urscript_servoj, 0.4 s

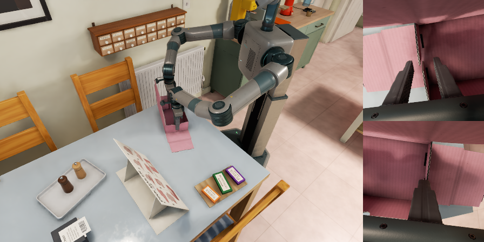R joints 78 28 -98 97 -102 78 -109, 598 -116 78, 0 0 -100, -1 -100 0, 0. L joints 76 27 -98 95 76 -77 70, 600 111 60, 0 0 -100, 0 -100 0, 40. Torso joints 756. Base. Camera 835 1104 1100, -19 -69 -70, -97 24 2
servoj([1.3687, 0.4922, -1.7131, 1.6850, -1.7809, 1.3589, -1.9080]) # right
rq_move(255) # right
servoj([1.3349, 0.4743, -1.7109, 1.6541, 1.3329, -1.3469, 1.2182]) # left
rq_move(176) # left
set_torso([0.756])
set_base([0.000, 0.000, 0.0000])

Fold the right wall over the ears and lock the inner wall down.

servoj([1.3686, 0.4918, -1.7128, 1.6821, -1.7808, 1.3576, -1.9108]) # right
servoj([1.3148, 0.4638, -1.7249, 1.6264, 1.3194, -1.3228, 1.2089]) # left
rq_move(255) # left
set_torso([0.755])
set_base([0.000, 0.000, 0.0002])
